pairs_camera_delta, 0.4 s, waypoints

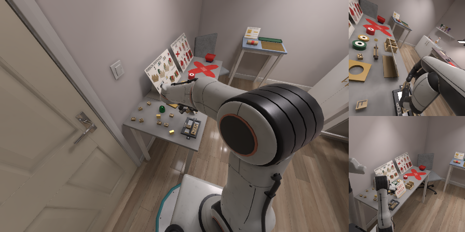R 93 -42 807, 4 54 84, 85 -46 25, 12, tips 24 42 155, 25 87 157, 9 64 89, -14 61 80, -31 59 72. Base. Camera 721, 0 -64 -77

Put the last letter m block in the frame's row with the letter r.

position x=+19 y=+25 z=+19 rotation rx=+0.8 ry=+17.3 rz=+18.5 grip=-12 thumb thumb_x=+1 thumb_y=+8 thumb_z=-3 index index_x=+1 index_y=-7 index_z=-3 middle middle_x=+0 middle_y=+0 middle_z=+1 ring ring_x=+0 ring_y=+0 ring_z=+0 little little_x=+1 little_y=+0 little_z=+0 | base forward=+0 left=+0 turn_left=+0.0
